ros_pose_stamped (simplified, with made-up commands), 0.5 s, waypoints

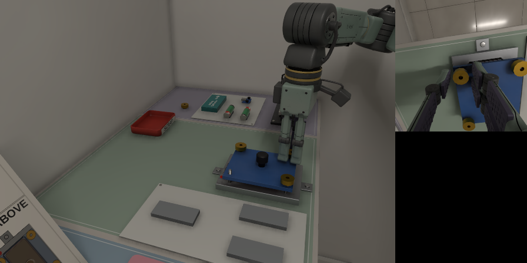R 619 -29 879, 0 0 -100, 32 95 0, 34. Camera 709 532 1204, 17 -87 -46, -98 -18 -3
pose: {position: {x: 0.6194, y: -0.0287, z: 0.8786}, orientation: {x: 0.162, y: 0.987, z: 0.001, w: 0.000}}
gripper: {position: 0.0336}

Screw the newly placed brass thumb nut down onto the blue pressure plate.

pose: {position: {x: 0.6193, y: -0.0293, z: 0.8785}, orientation: {x: 0.059, y: 0.998, z: 0.001, w: 0.000}}
gripper: {position: 0.0206}
